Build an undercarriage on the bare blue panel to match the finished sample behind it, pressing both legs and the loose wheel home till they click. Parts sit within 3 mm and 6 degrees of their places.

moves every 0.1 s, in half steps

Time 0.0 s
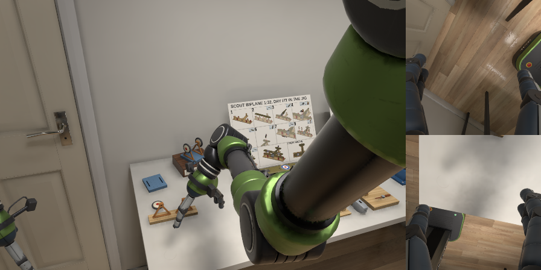C528 R503648403493599510580500560126t500425646i512574647m488574647e533578323 L395647367500597523572516432126t500575645i512426647m488426647e416579287

R500498497 L500498497t500499500i500501500m500501500
R504490502503504500500 L506492501506500501500t500491500i500509500m500509500
R511476507504508499500 L515480506511502501500t500488500i500512500m500512500
R519460510506516498500 L535462510519500497500t500489500i500511500m500511500
R525446511507522496500 L560440512526496491500t500489500i500511500m500511500
R532432510509532498500 L586418512528490484500t500489500i500511500m500511500
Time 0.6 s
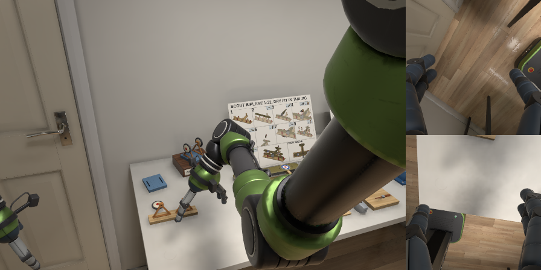C528 R505643405494599513584498554126t500425646i512574647m488574647e533579321 L399643368501595531572521434105t500562646i512440647m488440647e419581283

R539416509509540498500 L606400508528484477500t500489500i500511500m500511500
R546402508509548498500 L614386506522480471500t500489500i500511500m500511500
R551392505509554498500 L617380506519478466500t500489500i500511500m500511500
R552388503510558499500 L614374509514480467500t500489500i500511500m500511500
R551388499511560501500 L611370511511482470500t500489500i500511500m500511500
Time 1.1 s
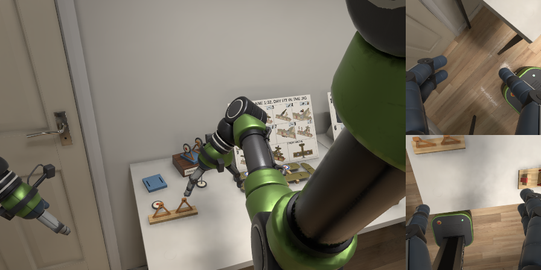C528 R514625407501598520597494525126t500425646i512574647m488574647e536582315 L420622371512588546583517447072t500545646i512456647m488456647e425585274

R550388497511560504500 L608366511509486474500t500489500i500512500m500512500
R550390497512560505500 L606364508509488477500t500488500i500512500m500512500
R551388499515558508500 L604364507509492480500t500488500i500512500m500512500
R553388498517558511500 L602362503510494481500t500487500i500513500m500513500
R555388501522556513500 L602362501510496484500t500496499i500503499m500503499
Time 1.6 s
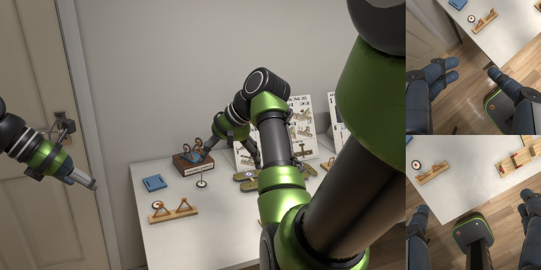C528 R524603407506596527599498485126t500425646i512574647m488574647e538584310 L441596373520583552589507455037t500528646i512473647m488473647e428584275

R557388502524554516500 L601362496511496485500t500487496i500510497m500510497
R558388504526550515500 L602362491513498487500t500497499i500502499m500502499
R557392502527546514500 L601362486514498486500t500488497i500510498m500510498
R554400499527542514500 L595368483514498486500t500501502i500501502m500501502
R548410499527536511500 L588378481513498487500t500495499i500503500m500503500
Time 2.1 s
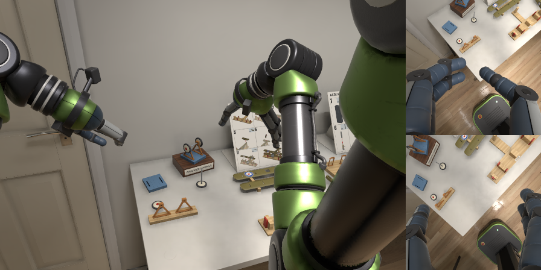C528 R535582408507591540588513454126t500425646i512574647m488574647e540584308 L461569373526576559590503457017t500517643i512482645m488482645e432582282

R540426498523528509500 L574396480511500488500t500488495i500510497m500510497
R533442499518522506500 L557420481511500491500t500503501i500499500m500499500
R522460498511514504500 L535448486i500497501m500497501
R512476498507508502500 L518472490
R503488497
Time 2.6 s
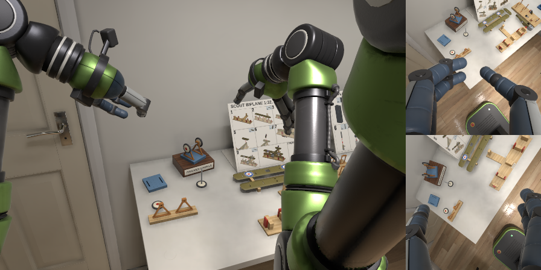C528 R542571409509587549580523444126t500425646i512574647m488574647e542584307 L472554370529571564591500458021t500519645i512482646m488482646e435580287

hold
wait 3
L499498496
R498496494 L498498494
hold
hold
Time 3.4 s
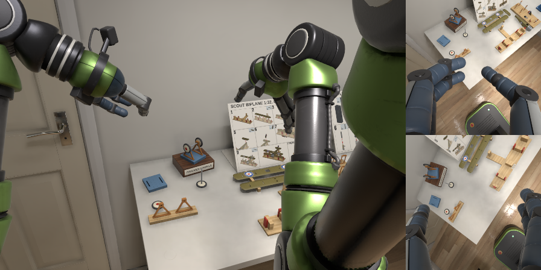C528 R542570408510586550579523444126t500425646i512574647m488574647e542584307 L472554370530571564591500458023t500521645i512481646m488481646e435580287

L499498496
hold
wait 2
B503504496
B507510490
B512517482
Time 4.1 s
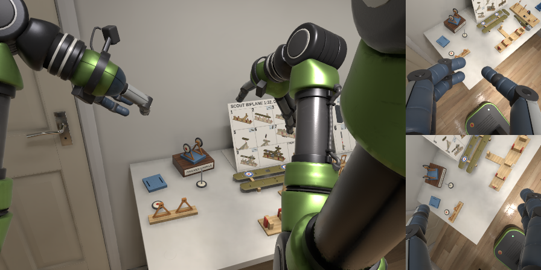C528 R543570408510586550578524442126t500425646i512574647m488574647e540584307 L472553371531571563590501456023t500521645i512481646m488481646e434580288

B516524476
R492498499 B521530469
B526536463
B530541457
B533546452
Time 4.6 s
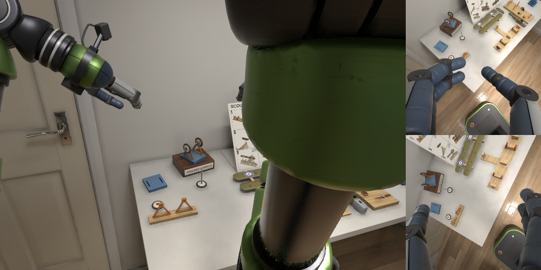C528 R541570408517586548570524433126t500425646i512574647m488574647e529584308 L467553380539571559584500445023t500521645i512481646m488481646e420580301

B537550448
B540553444
B542556441
B543558439
B545559437
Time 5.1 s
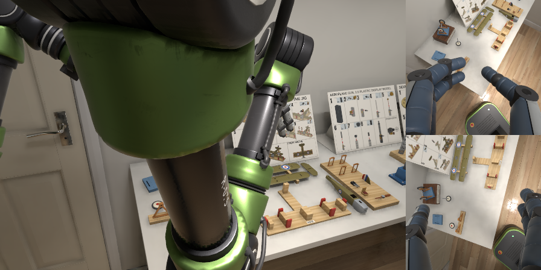C528 R541570408526586543555524420126t500425646i512574647m488574647e509584312 L463553396550571550570500429023t500521645i512481646m488481646e401580328

B546560436
B545560437
B544559438
B543557439
B541555442
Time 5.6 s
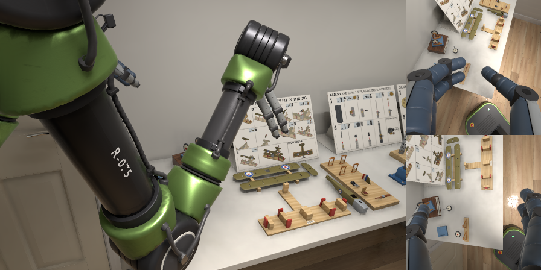C528 R541570408535586536536523410126t500425646i512574647m488574647e488584322 L462553414560571537553500415023t500521645i512481646m488481646e387580361

B538552446
B536548450
B532543454
B528538459
B523533466
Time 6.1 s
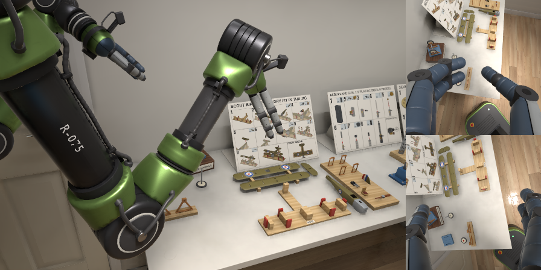C528 R541570408541586530520523405126t500425646i512574647m488574647e474584332 L464554427565571527538500407023t500521645i512481646m488481646e381580388

B519527472
B514520479
B510514486
B505507493
hold
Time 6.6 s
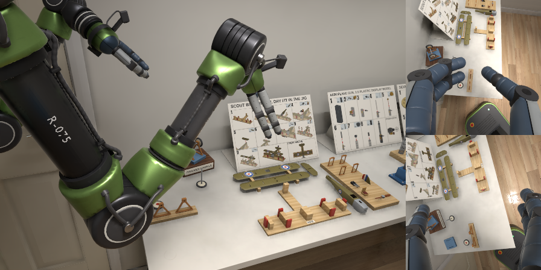C528 R541570408543586527515523404126t500425646i512574647m488574647e468584337 L465553431567571523533500405023t500521645i512481646m488481646e380580399

hold
hold
hold
hold
hold
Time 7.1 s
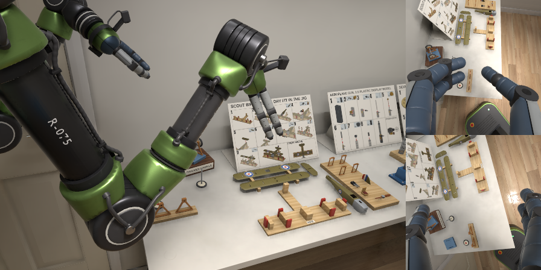C528 R541570408542586528515524404126t500425646i512574647m488574647e469584337 L465553431566571523533500405023t500521645i512481646m488481646e380580399

hold
hold
hold
hold
R499500498 L497500500
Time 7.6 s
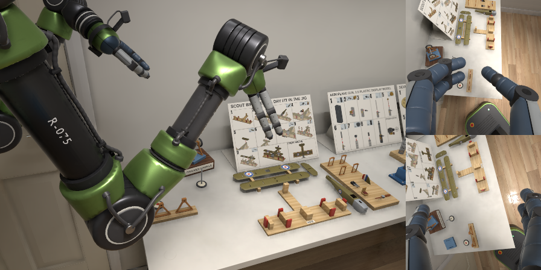C528 R541570408542586528515524404126t500425646i512574647m488574647e469584337 L465553431567571523533500405023t500521645i512481646m488481646e380580399

R497506500e501508502 L497506500e501508502
R497514500e501516502 L497514500e501516502
R497524500e501526502 L497524500e501526502
R496532498e501536502 L496534498e501536502
R496542498e501544502 L496542498e501544502
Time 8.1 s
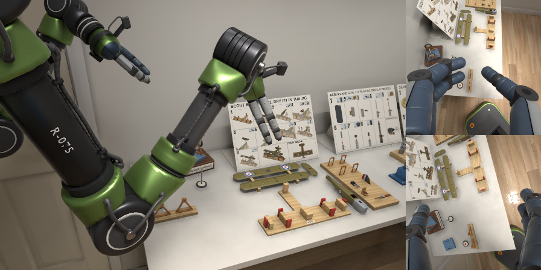C528 R541575408542586528515523404126t500425646i512574647m488574647e469588337 L465558431567571523533500405023t500521645i512481646m488481646e380583399

R496550498e500552500 L496552498e500552500
R497560500e499556498 L497560500e496556498
R497564500e496558498 L497566500e495560497
R497564500e496558498 L497566500e495560497
R497562500e496558498 L497564497e497560497
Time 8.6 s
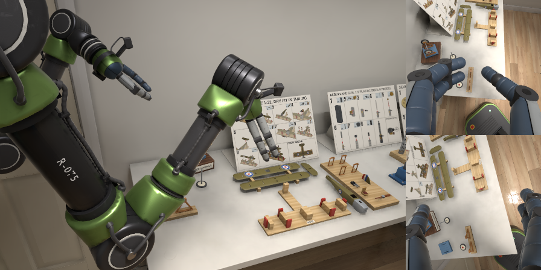C528 R541587408542586528515523404126t500425646i512574647m488574647e468598337 L465570431567571523533500405023t500521645i512481646m488481646e379594399

R499558498e500558500 L497560497e499558498
R497558497e500558500 L497558497e500558500
R497556497e501558502 L497556500e501558502
R496556498e500558500 L497558500e501558502
R497554500e501558502 L497556500e501558502
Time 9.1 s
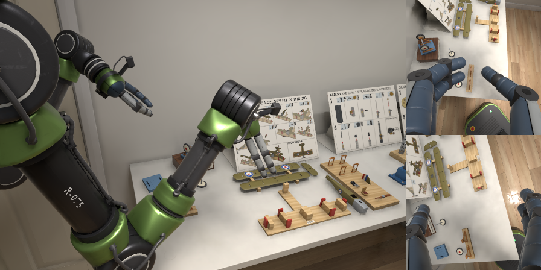C528 R541598408542586528515523404126t500425646i512574647m488574647e468610336 L465581431567571523533500405023t500521645i512481646m488481646e379606399

R497556500e501558502 L496556498e501558502
R497556500e503558503 L496554498e501558502
R497558500e501558502 L496558498e501558502
R499556498e501558502 L499556498e501558502
R499554498e501558502 L499556498e501558502
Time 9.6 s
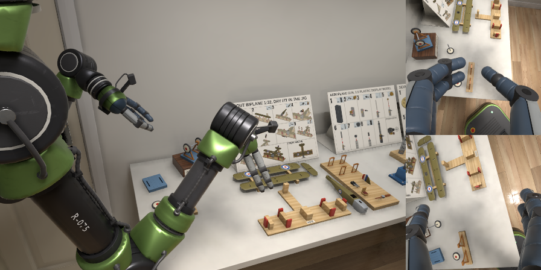C528 R541610408542586528515523404126t500425646i512574647m488574647e468621337 L465593431567571523533500405023t500521645i512481646m488481646e379617399

R499554498e501558502 L499554498e503556503
R496556498e500558500 L497558500e500558500
R496556498e500558500 L497558500e500558500
R496556498e501558502 L496556498e500558500
R497558500e501558502 L496558498e500558500
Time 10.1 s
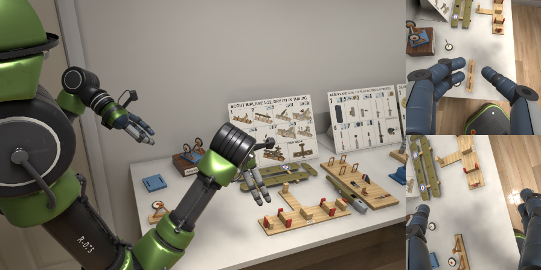C528 R541621408542586528515523404126t500425646i512574647m488574647e468632336 L465604431567571523533500405023t500521645i512481646m488481646e379628399

R497556500e501558502 L496556498e501558502
R499554498e503558503 L499556498e501558502
R499556498e501558502 L499556498e501558502
R499558498e500558500 L499558498e500558500
R497556500e501558502 L497556500e501558502
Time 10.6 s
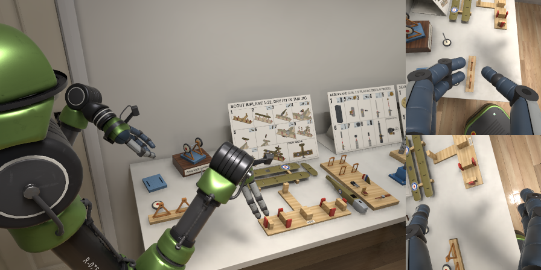C528 R541632408542586528515523404126t500425646i512574647m488574647e468643337 L465615431567571523533500405023t500521645i512481646m488481646e379640399

R497556500e501558502 L497556500e501558502
R497554500e501558502 L497556500e501558502
R499554498e501558502 L497556500e501558502
R499556498e501558502 L497558500e500558500
R499558498e500558500 L497558497e500558500
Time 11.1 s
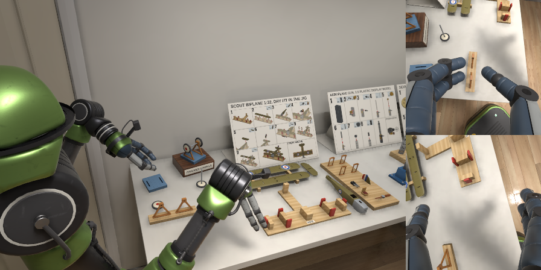C528 R541643408542586528515524404126t500425646i512574647m488574647e468655337 L465626431567571523533500405023t500521645i512481646m488481646e379651399

R497556500e500558500 L497556497e500558500
R497556500e500558500 L499556498e500558500
R496554498e501558502 L497556500e501556502
R497556500e500558500 L497556500e501558502
R499554498e501558502 L497554500e501558502
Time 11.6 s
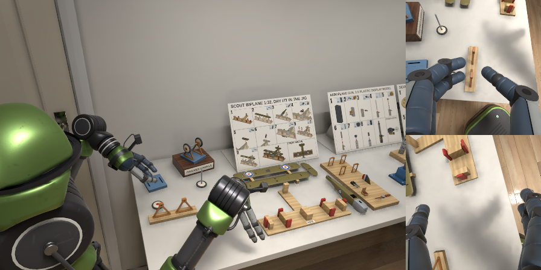C528 R541654408542586528515524404126t500425646i512574647m488574647e468666337 L465638431567571523533500405023t500521645i512481646m488481646e379662399

R499550498e505556503 L497550500e504556505
R499542498e508554506 L499542498e508552506
R497532500e507544505 L499534498e508542506
R497522500e505530503 L499522498e505530503
R497512500 L499512498
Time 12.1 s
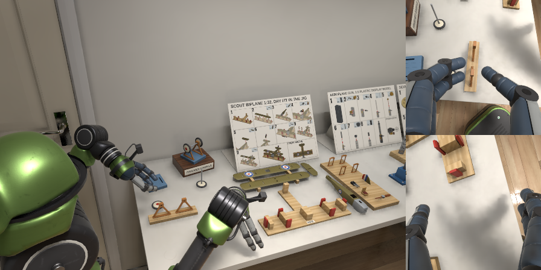C528 R541662408542586528515524404126t500425646i512574647m488574647e469675337 L465645431566571523533500405023t500521645i512481646m488481646e380671400

hold
hold
L497502500
hold
R499500498
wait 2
L508504501
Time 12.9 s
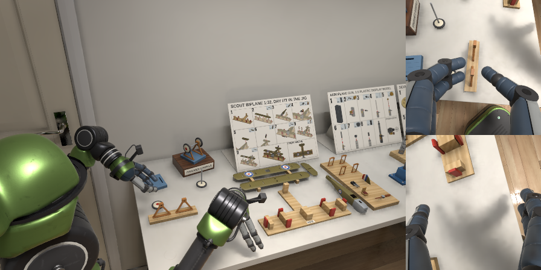C528 R541662408542586528515523404126t500425646i512574647m488574647e469676337 L465645431567571523533500405023t500521645i512481646m488481646e380672399

L524512506
L551524515
L575536524
L592544530
L597546531
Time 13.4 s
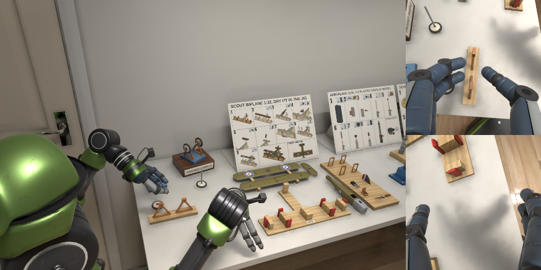C528 R541662408542586528515523404126t500425646i512574647m488574647e469676337 L475650434566571523533500405023t500521645i512481646m488481646e384671400

L584540526502502499500
L564530520
L539518512
hold
hold
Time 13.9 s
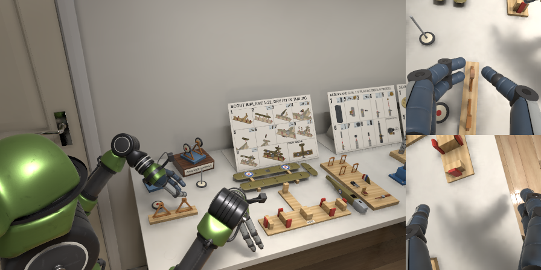C528 R541662408542586528515523404126t500425646i512574647m488574647e469676337 L488656438567571523532501405023t500521645i512481646m488481646e389668402

L500500500
hold
hold
L499514498499500498500
L499530498
L499548498
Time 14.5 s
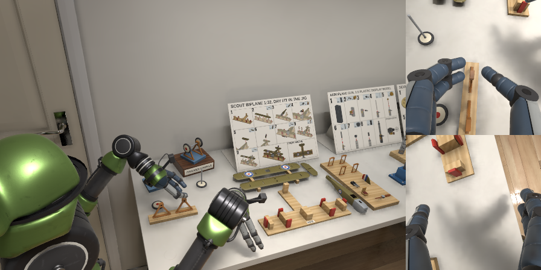C528 R541662408542586528515523404126t500425646i512574647m488574647e469676337 L488658438567571522532500405023t500521645i512481646m488481646e388669401

L497554500
L497554500
L497544500
L497530500
hold
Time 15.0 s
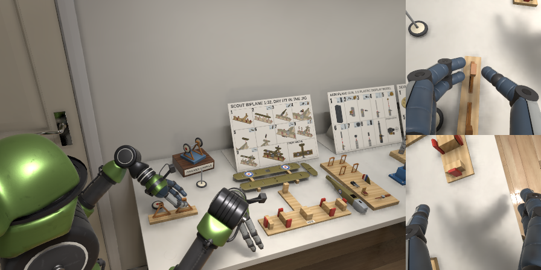C528 R541662408542586528515523404126t500425646i512574647m488574647e469676337 L488668438567571522532500405023t500521645i512481646m488481646e384671399

hold
Lt500496500i500503500m500503500
Li500504500m500504500
Lt500495500
Lt500495500i500504500m500504500
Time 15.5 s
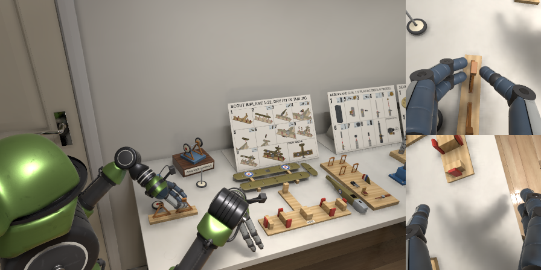C528 R541662408542586528515523404126t500425646i512574647m488574647e469676337 L488669438567571522532500405016t500517645i512484646m488484646e384671399

Lt500495500i500504500m500504500
Lt500495500i500504500m500504500
Lt500495500i500504500m500504500
Lt500495500i500504500m500504500
Lt500499500i500501500m500504500
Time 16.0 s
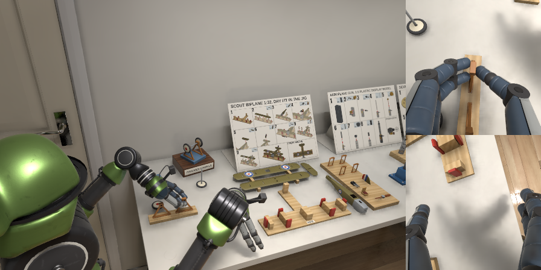C528 R541662408542586528515523404126t500425646i512574647m488574647e469676337 L488668438567571522532500405005t500510646i512488647m488489646e384671399

Lt500501500i500499500m500504500
Lt500496498i500503499m500502499
Lt500488495i500509497m500506497
Lt500481491i500514495m500511495
Lt500481490i500515494m500513494
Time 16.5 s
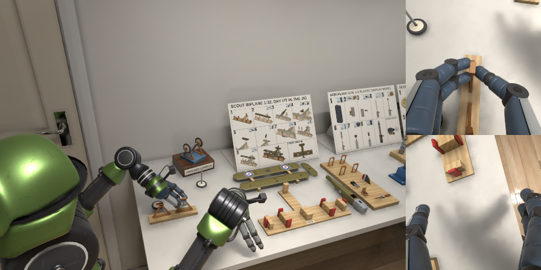C528 R541663408542586528515523404126t500425646i512574647m488574647e469676337 L488668438567571522532500405002t500509645i512488647m488490646e384671399

hold
Lt500483491i500516493m500514494
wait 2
L497482500
L496466501500496500500
L491452511500484500500
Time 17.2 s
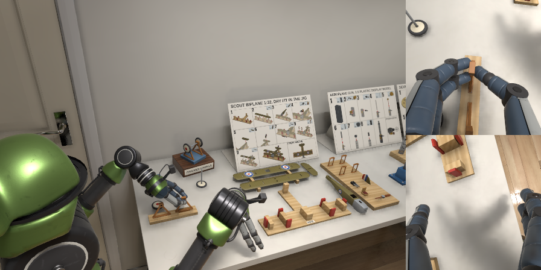C528 R541662408542586528515523404126t500425646i512574647m488574647e469676337 L488667438567570523532500405001t500508644i512488647m488491646e384671399

L485450523500468500500
L477462538500450500500
L469476550498436501500
L464490556501428502500
L463494559501422502500
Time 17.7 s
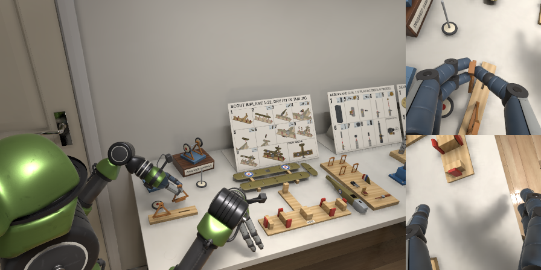C528 R541662408542586528515523404126t500425646i512574647m488574647e469676337 L484660446556571542560500420001t500508644i512488647m488490646e384671398

L465496561501422502500
L466496562501420502500
L466496562501420502500
L464496564503420500500t500484492m500514493
L464494564503420500500
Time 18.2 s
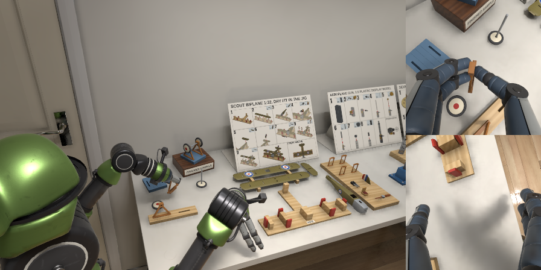C528 R541663408542586528515523404126t500425646i512574647m488574647e469676337 L477660459526572564592501461001t500508644i512488647m488490646e386671395

L464494564503420500500
L466494565501420502500
L466496565501420502500
L467496567501420502500
L466496565501422502500
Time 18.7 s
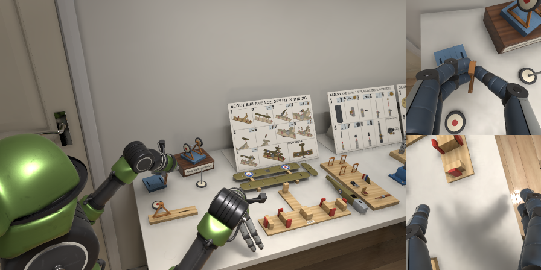C528 R541663408542586528515523404126t500425646i512574647m488574647e469676337 L469660472489572569599502514001t500508644i512488647m488490646e394667398

L469496560503428503500
L472498554503438503500
L478508539501454502500
L485518526501470502500
L489518512
